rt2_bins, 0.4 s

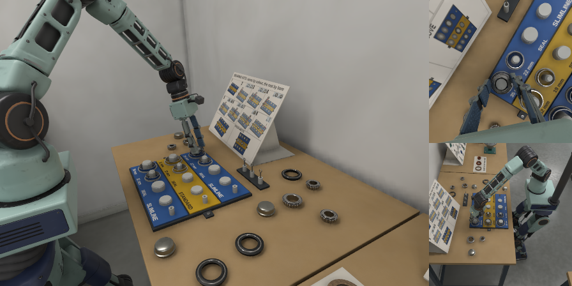R 504 231 43, 18 -18 -97, -71 -70 0, 53. Base. Camera 188 -591 435, 39 83 -40, 89 -45 -6

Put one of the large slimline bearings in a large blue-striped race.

0 128 128 123 128 128 128 175 128 128 128
